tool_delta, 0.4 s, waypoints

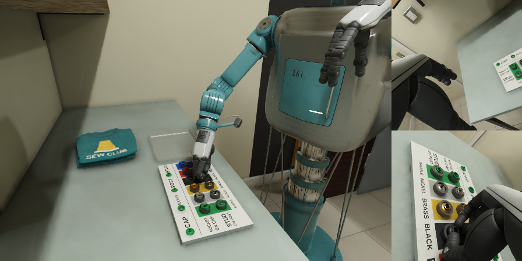R 24 409 586, -1 100 -3, -38 -4 -92, 5, tips 17 32 106, 18 59 108, 6 44 69. L 272 80 435, 0 100 0, 83 0 56, 96, tips 15 12 123, 21 -106 124, 4 -106 125. Base. Camera 429, 0 41 91, 100 0 0

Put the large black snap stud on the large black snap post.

R500500503500500500497t500501499i500497498m500500500 L500500500 B500500500
